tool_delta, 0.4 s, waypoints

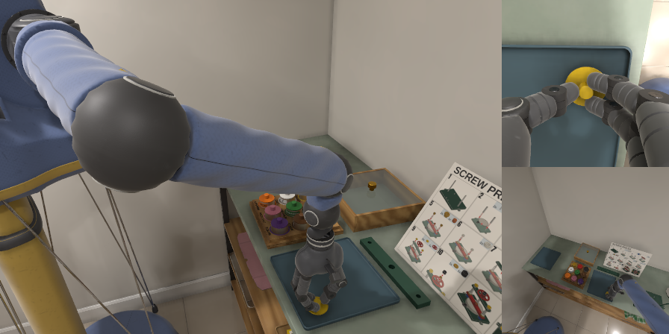R 121 712 622, 0 100 0, -97 0 -23, 7, tips 0 -19 176, 15 11 177, -15 10 177. Camera 749, -3 47 88, 100 6 0

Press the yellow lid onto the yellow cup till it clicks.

R476492450500500500493t500505498i500495499m500496498
